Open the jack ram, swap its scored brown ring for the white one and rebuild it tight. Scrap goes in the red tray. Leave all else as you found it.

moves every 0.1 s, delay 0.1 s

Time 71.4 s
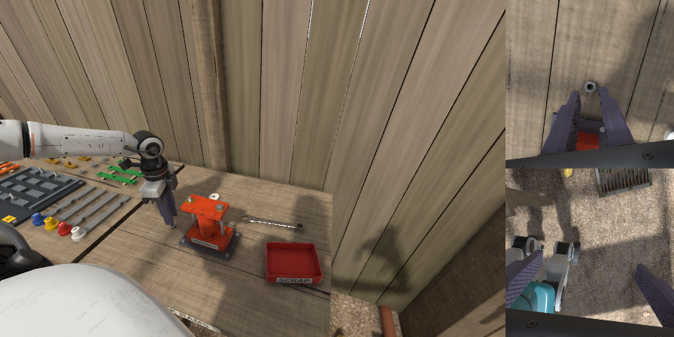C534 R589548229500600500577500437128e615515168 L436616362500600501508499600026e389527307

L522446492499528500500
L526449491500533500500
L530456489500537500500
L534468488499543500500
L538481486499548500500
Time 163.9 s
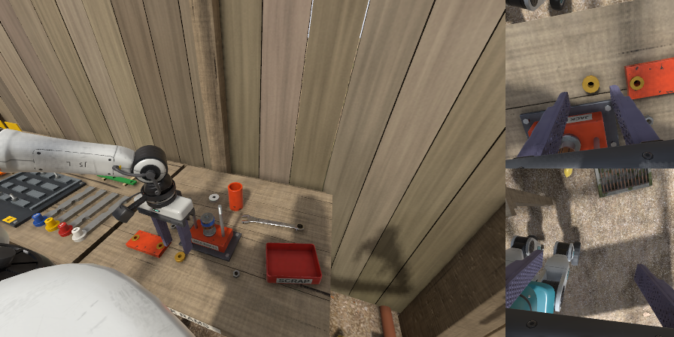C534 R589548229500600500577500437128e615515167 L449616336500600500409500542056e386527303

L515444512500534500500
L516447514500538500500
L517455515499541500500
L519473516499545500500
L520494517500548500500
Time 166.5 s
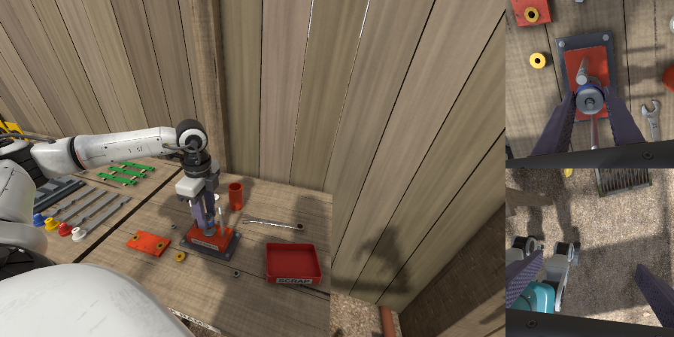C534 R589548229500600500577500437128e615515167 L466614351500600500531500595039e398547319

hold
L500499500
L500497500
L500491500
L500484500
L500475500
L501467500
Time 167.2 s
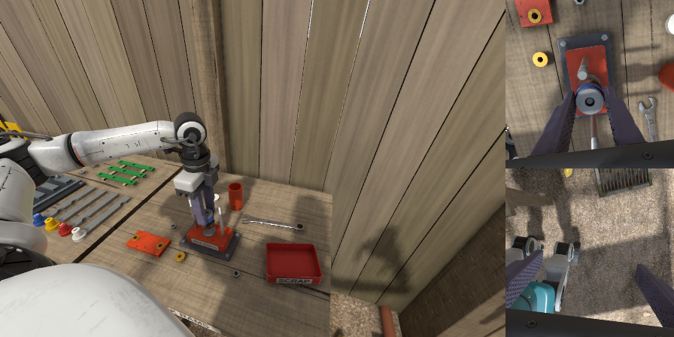C534 R589548229500600500577500437128e615515167 L467605351500600500531499595039e399546319

L505463499
L509463497
L515469495
L522477493e524506517
L529488492e526505517
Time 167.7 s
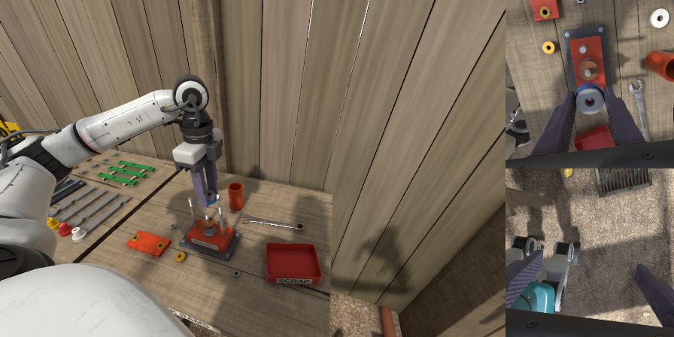C534 R589548229500600500577500437128e615515167 L473589349500600500531500595039e407548325

L532499491e525503515
L528512491e518501510
L524522492e512505506
L519531494
L515536496
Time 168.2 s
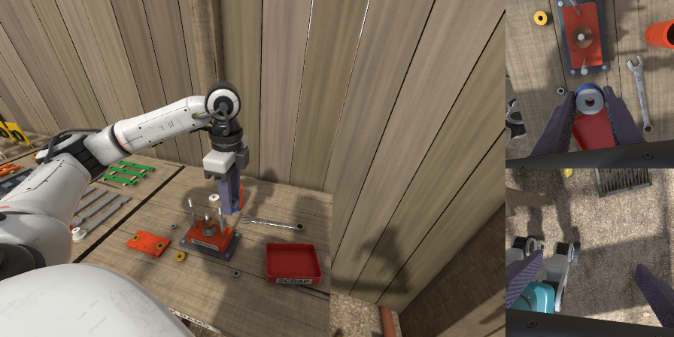C534 R589548229500600500577500437128e615515167 L488597344500600500531500595039e417551331

L513538496
L512539496
L512539496
L511538496
L510535497
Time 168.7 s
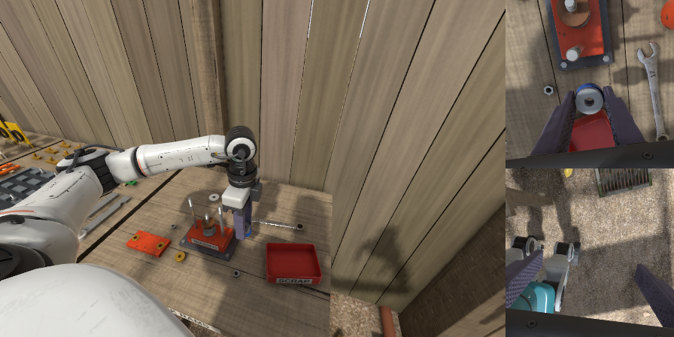C534 R589548229500600500577500437128e615515167 L495619342500600500531500595039e421559331

L508530498
L505522498
L503513499
L501506500
L500502500
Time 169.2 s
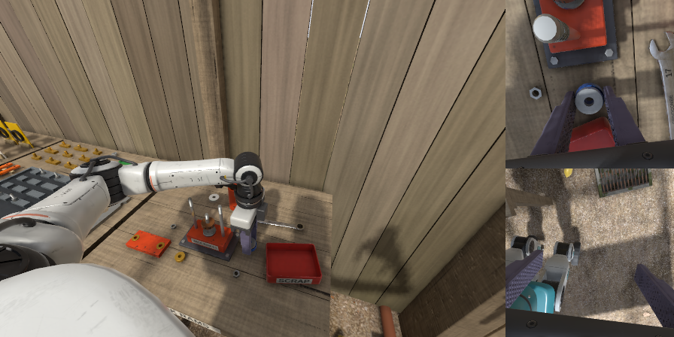C534 R589548229500600500577500437128e615515167 L497630342500600500531500595039e423564330

hold
hold
L500502500
L501505500
L501509500
L501511501
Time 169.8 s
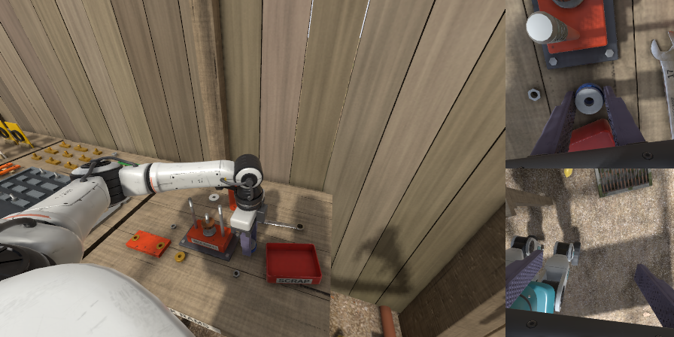C534 R589548229500600500577500437128e615515167 L497631342500600500531500595039e423564330

L500509501
L500505500500500500517
hold
hold
L500500500
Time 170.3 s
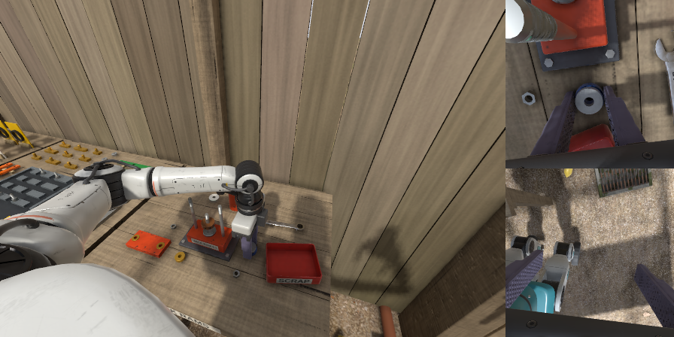C534 R589548229500600500577500437128e615515167 L498635342500600500531500595039e423565330

hold
hold
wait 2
L499498500
L499495500
L500485500
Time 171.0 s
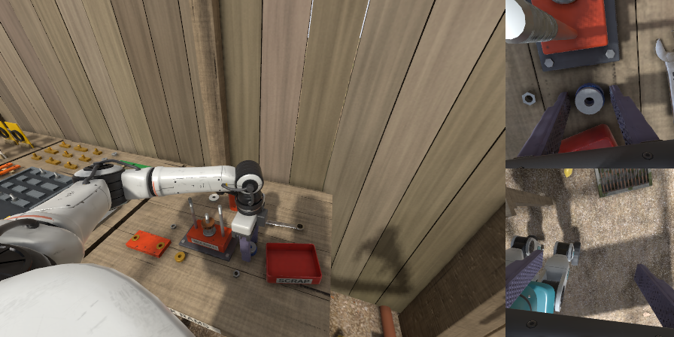C534 R589548229500600500577500437128e615515167 L497634342500600500531500595056e423565330

L498474501
L488468504
L476466507
L463468511
L454472514
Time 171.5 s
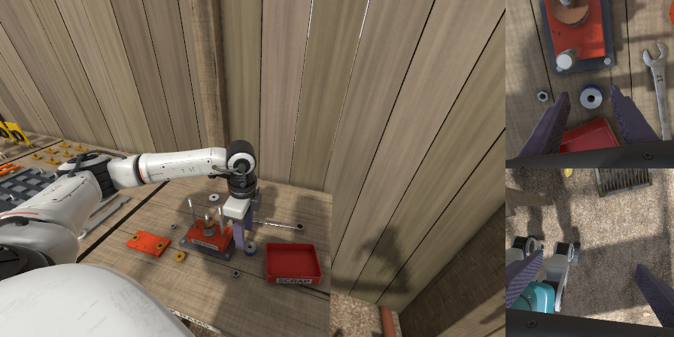C534 R589548229500600500577500437128e615515167 L487617345500600501531499595056e414556328

L452477514
L456481513
L469489510
L481497506
L491501503
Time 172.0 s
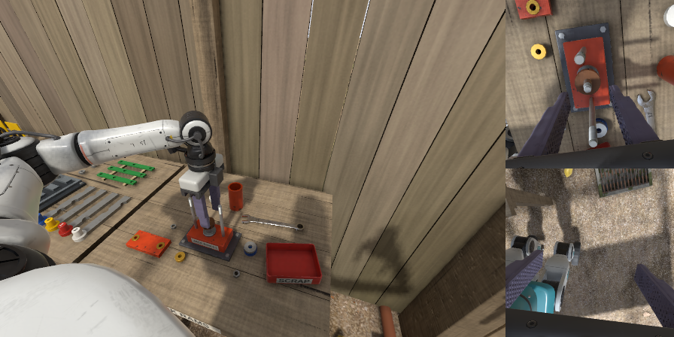C534 R589548229500600500577500437128e615515167 L468609350501600500531500595056e399545319

L498502501
hold
hold
hold
L500503500
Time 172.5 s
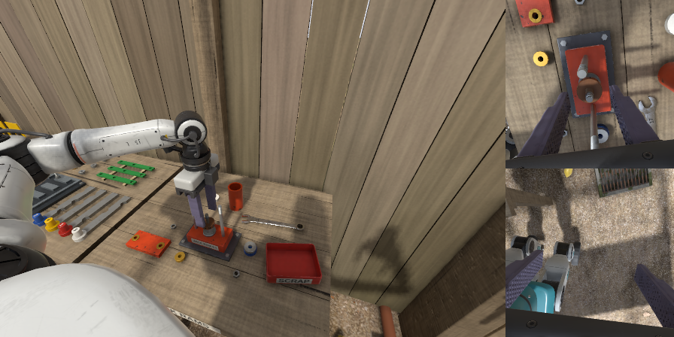C534 R589548229500600500577500437128e615515167 L467609351500600500531500595056e399545319

L500508500
L499514500
L499518500
L500514500
L501507500500500500479
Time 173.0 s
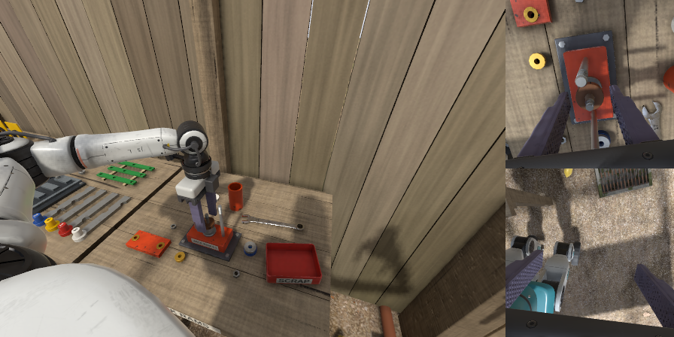C534 R589548229500600500577500437128e615515167 L466616351500600500531500595056e399546319

L500502500
hold
hold
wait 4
L500499500
L500495500
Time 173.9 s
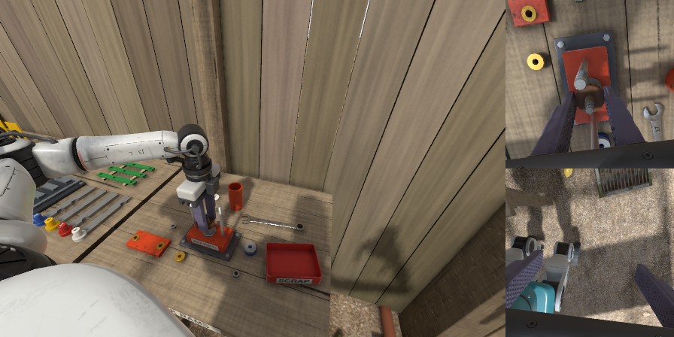C534 R589548229500600500577500437128e615515167 L466617351500600500531500595038e399546319

L500484500
L500472500
L501462500
L503455499
L510455497500499501500
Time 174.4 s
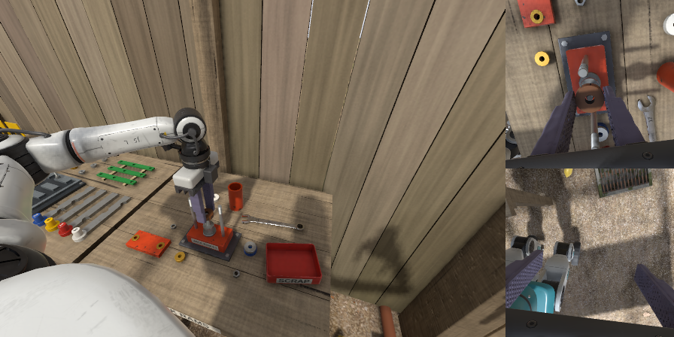C534 R589548229500600500577500437128e615515167 L467602351500600500531500595038e399545320

L518461494499498501500
L530478489499496500500e529508520
L542497484500494500500e534508521
L548515482500494500500e537506520
L549526482500494500500
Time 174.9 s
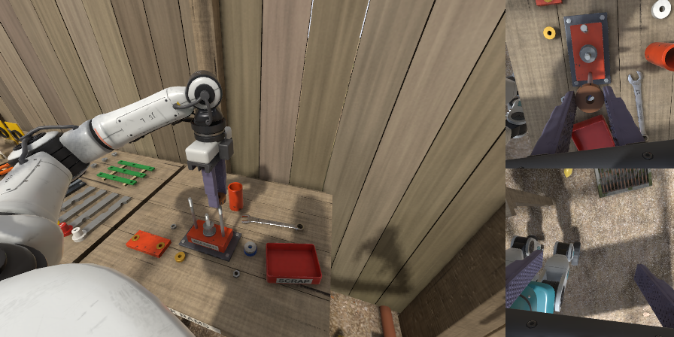C534 R589548229500600500577500437128e615515167 L483590345499600500524500597038e416548331

L548531482500494500500
L548534482500494499500
L548535483500494499500
L546535483500494499500
L544534483500494499500
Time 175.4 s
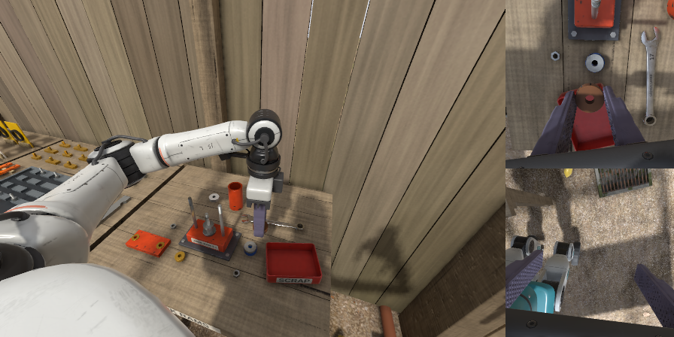C534 R589548229500600500577500437128e615515168 L510608335499600499512501599038e440559336

L540532485501495499500
L529526489501496499500
L517518494
L507510498
L502504500
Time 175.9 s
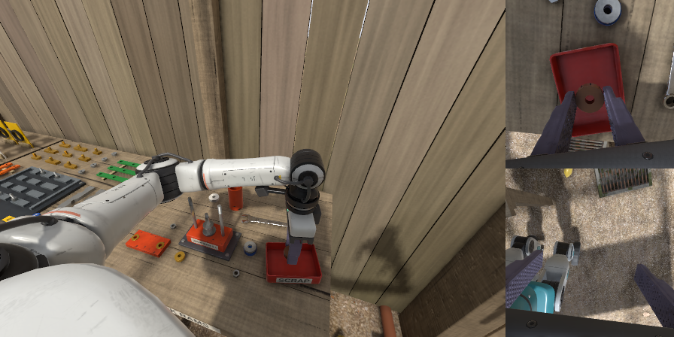C534 R589548229500600500577500437128e615515168 L526622329499600500505500600038e452565335

hold
hold
hold
L500506500500498500500
L500513501500496500500
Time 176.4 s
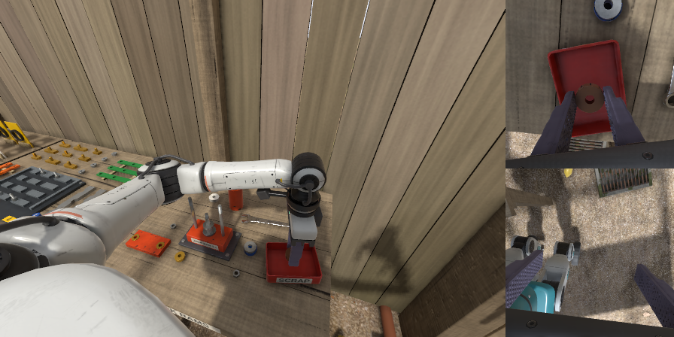C534 R589548229500600500577500437128e615515168 L526624330500600500504500600038e452566335

L500521501
L500526500500499500500
L500520500
L500510500500500500511
hold
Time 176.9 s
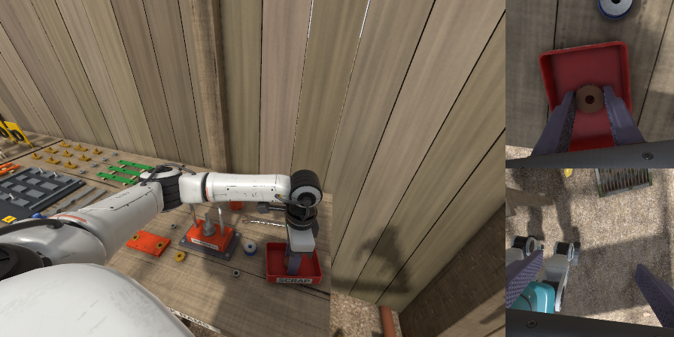C534 R589548229500600500577500437128e615515168 L526633330500600500501500600040e451570333

L500502500
hold
hold
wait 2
L500498500
L500493500
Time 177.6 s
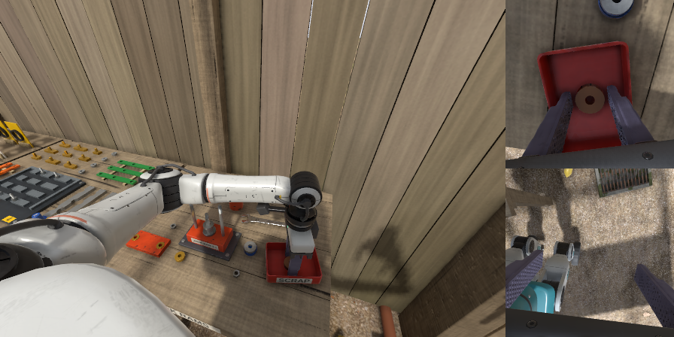C534 R589548229500600500577500437128e615515167 L526634330499600500501500600049e451570333

L500481500
L500469501500500500507
L498462503
L493460508500501500500
L481469520500503500500
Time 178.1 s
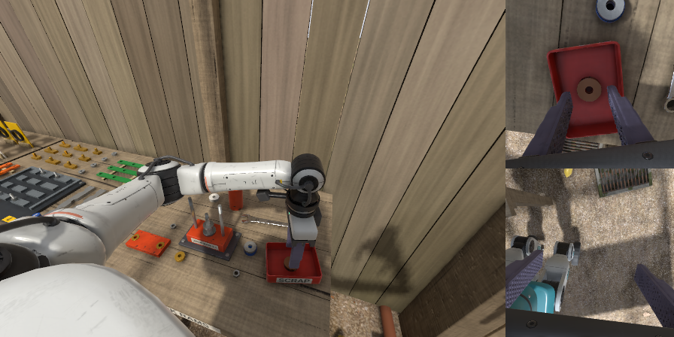C534 R589548229500600500577500437128e615515168 L525619331500600500502500600049e451563336

L469480532499504500500
L461488541499505500500
L458493546500506500500
L457494547500506500500
L456495547500506501500
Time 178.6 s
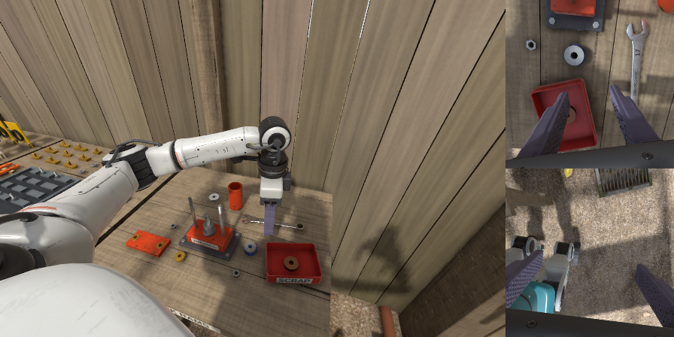C534 R589548229500600500577500437128e615515167 L506610351500600499511501599056e432556335

L456494548501506501500
L456494548501506500500
L456495547501506500500
L457498546501506501500
L460507543501505501500
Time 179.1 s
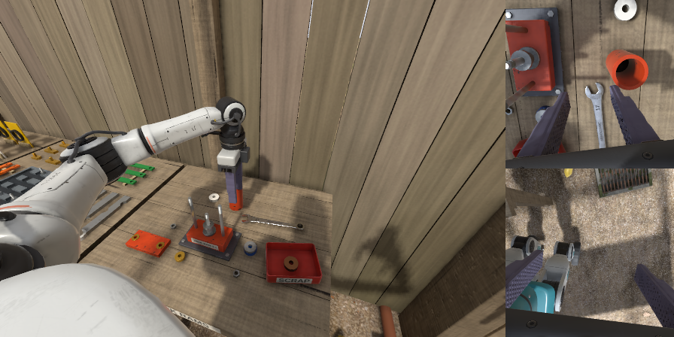C534 R589548229500600500577500437128e615515167 L481607377500600499522501598056e422551333

L464518540501505500500
L468532534501505500500
L474541528501504501500
L482538520501503501500
L489528513
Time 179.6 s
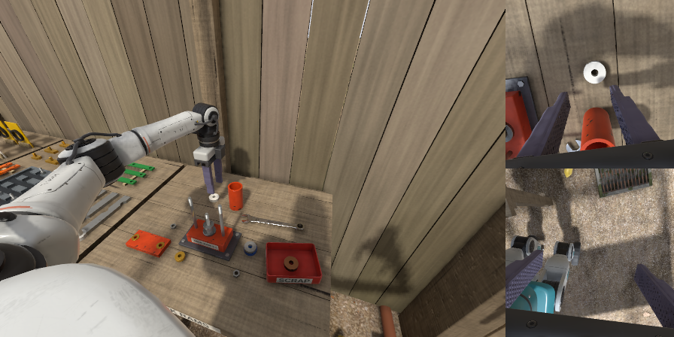C534 R589548229500600500577500437128e615515167 L463621396500600499530501595056e424555333

L496516506
L500506501
L500502500
hold
L500500500
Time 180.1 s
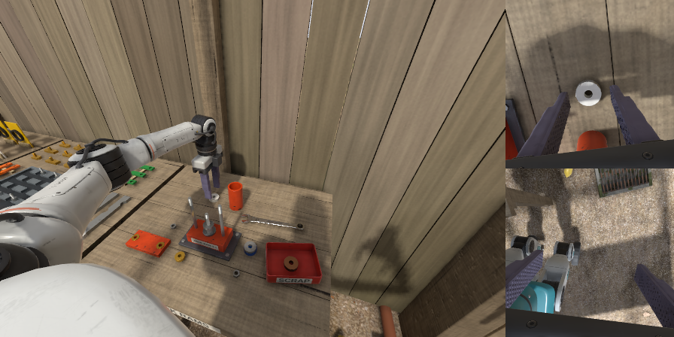C534 R589548229500600500577500437128e615515168 L461627398500600500531500595056e425556333

hold
hold
L501503499
L501507498
L501513498
L501517498
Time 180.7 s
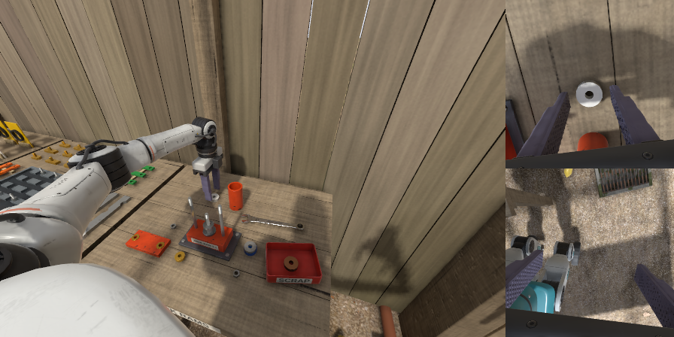C534 R589548229500600500577500437128e615515168 L461630398500600500531500595056e425557333

L501514499
L501507500500500500479
hold
L500501500
hold
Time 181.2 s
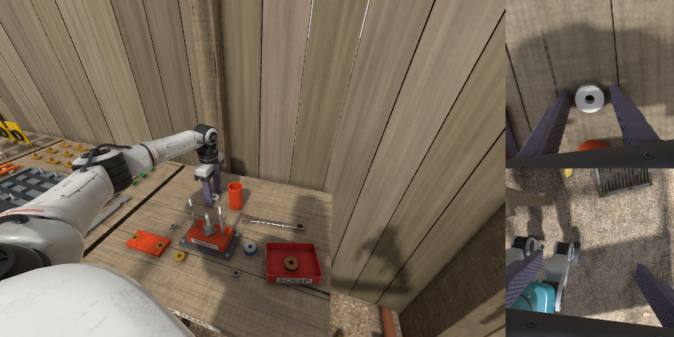C534 R589548229500600500577500437128e615515168 L461634398500600500531500595051e425559333

hold
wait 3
L500499499
L500497499
L500491499
L500483498
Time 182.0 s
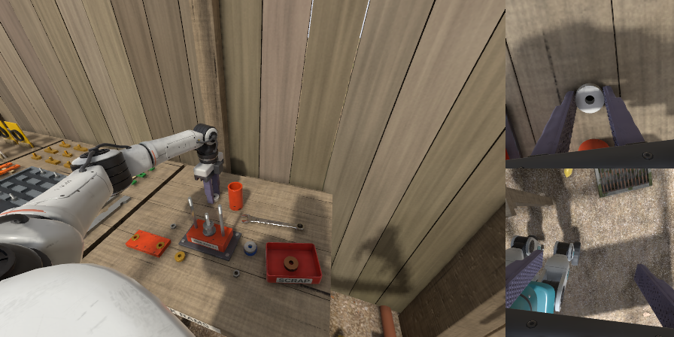C534 R589548229500600500577500437128e615515167 L462633397499600500531500595038e425558332

L501474490
L502467480
L504465468
L505465457
L505467449
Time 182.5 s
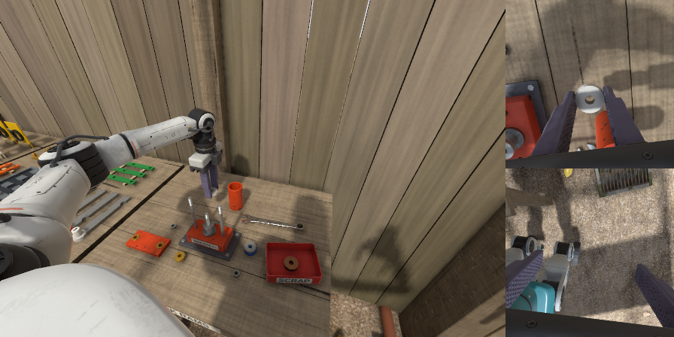C534 R589548229500600500577500437128e615515167 L463615383499600501531499595038e412551328

L506469446
L506472446
L506477449498500499500
L505486458
L503495468
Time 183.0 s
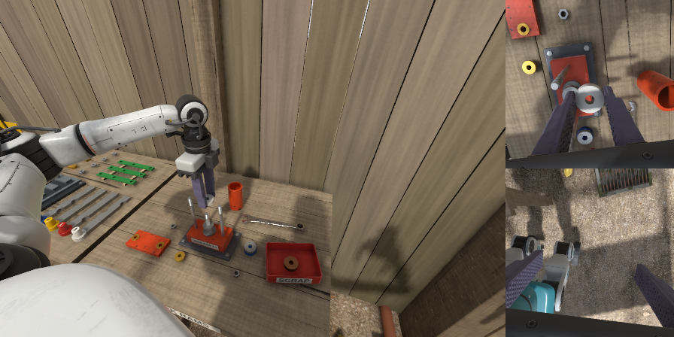C534 R589548229500600500577500437128e615515168 L466602356500600501531499595038e400544321

L502502481
L501505492
L501504497
hold
hold
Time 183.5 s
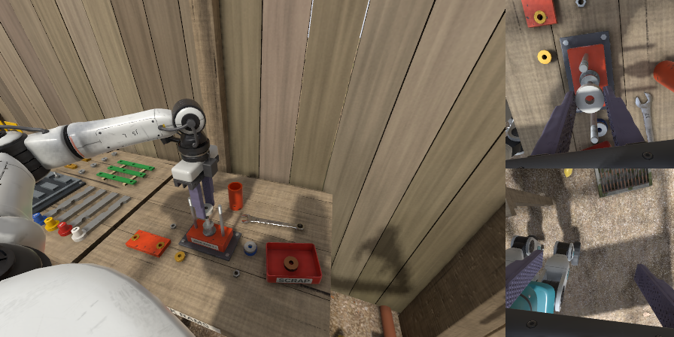C534 R589548229500600500577500437128e615515168 L467603351500600500531500595038e399544320

hold
L500501500
L499502501
L499503501
L499504500
L499505500
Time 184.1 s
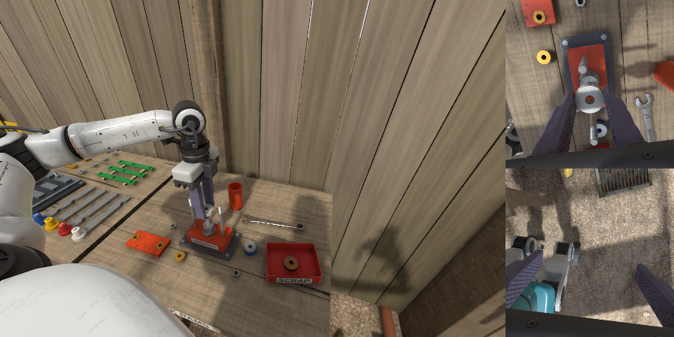C534 R589548229500600500577500437128e615515167 L467604351500600500531500595038e399544319

L500506500
L500506500
L500505500
L500505500
L500506500
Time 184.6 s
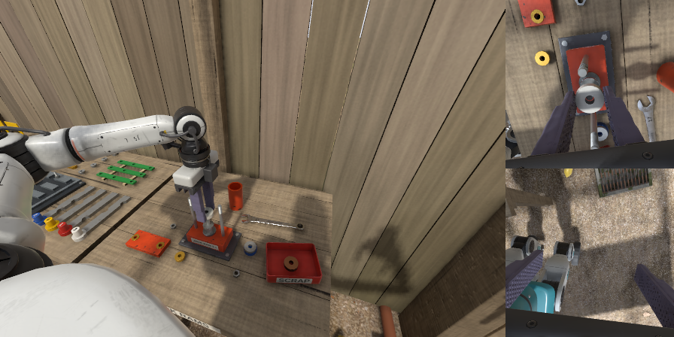C534 R589548229500600500577500437128e615515167 L466607351500600500531500595038e399544319

L500506500
L500505500
L500505500
L500505500
L500506500
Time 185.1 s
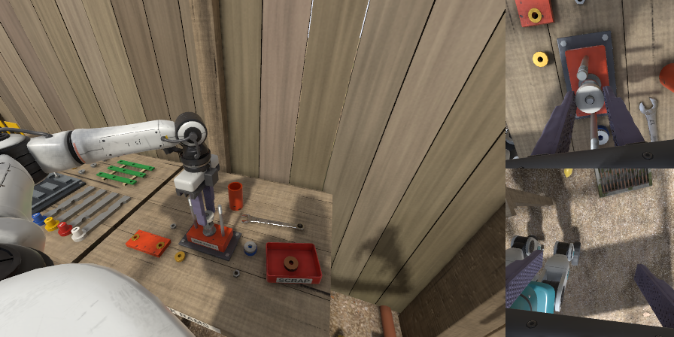C534 R589548229500600500577500437128e615515167 L466611351500600500531500595038e399544319

L500506500
L500505500
L500505500
L500506500
L500506500
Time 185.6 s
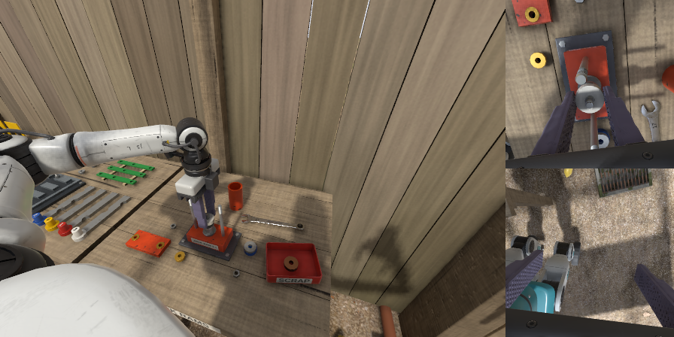C534 R589548229500600500577500437128e615515167 L466614351500600500531500595038e399545319

L500505500
L500505500
L500505500500500500518
hold
L500501500
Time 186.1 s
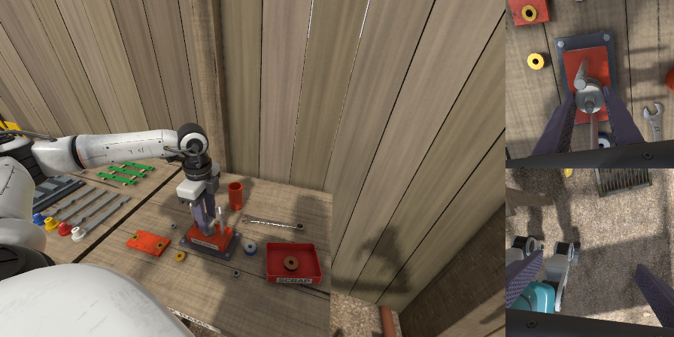C534 R589548229500600500577500437128e615515167 L466616351500600500531500595038e399545319

hold
hold
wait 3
L500498500
L500494500
L501484500
